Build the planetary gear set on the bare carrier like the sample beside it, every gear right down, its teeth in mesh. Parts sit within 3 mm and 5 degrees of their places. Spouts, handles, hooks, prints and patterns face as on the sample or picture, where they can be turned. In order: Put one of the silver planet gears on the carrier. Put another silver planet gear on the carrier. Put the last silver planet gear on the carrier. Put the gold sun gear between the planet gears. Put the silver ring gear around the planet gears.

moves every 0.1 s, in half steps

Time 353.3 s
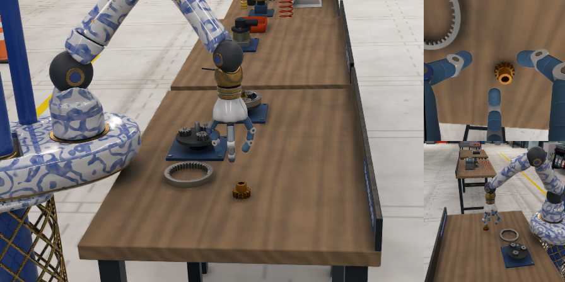C523 R503684659499600501584501446061t500462646i534519646m467519647e456570700

R527516425498516499500
R518510450498510499500
R508504475
R502500492498502499500
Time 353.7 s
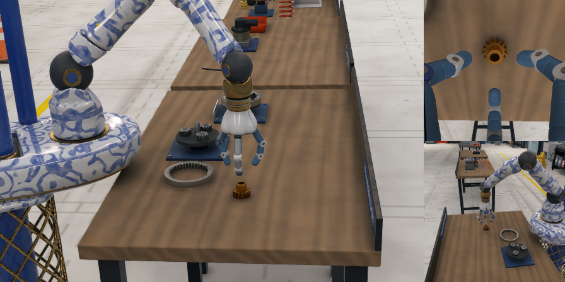C523 R507686647500600500579500439061t500462646i534519646m467519647e462575694

hold
hold
R501514498t500502500i498499500m502498500
R499530497t500504500i496498500m504497500
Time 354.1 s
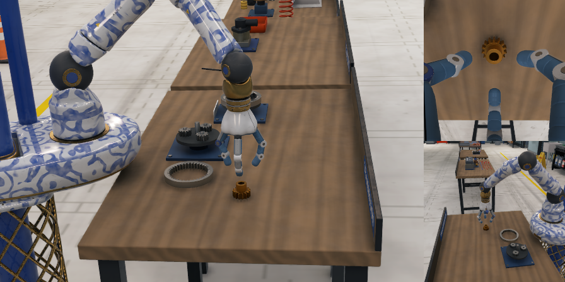C523 R507687647500600500579500439060t500462646i533519646m467519647e463576694

R500546496t500504500m504497500
R499554497t500504500i496498500m504498500e525528494
R498548499t500504500i496498500m504498500e522526495
R500536500t500504500m504498500e515518495
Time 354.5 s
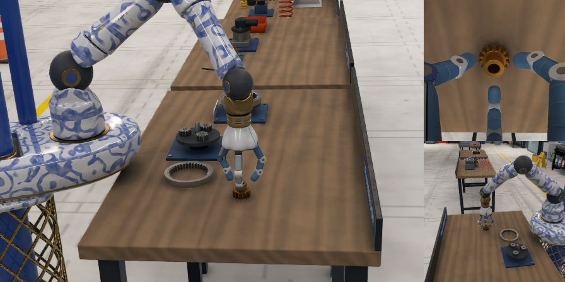C523 R507697646500600500579500439050t500467646i529517646m472516647e467581693

R498518499t500504500i497498500m504498500e507510497
Rt500504500i497498500m504497500
Rt500504500i497498500m504497500
Rt500504500i497498500m504497500
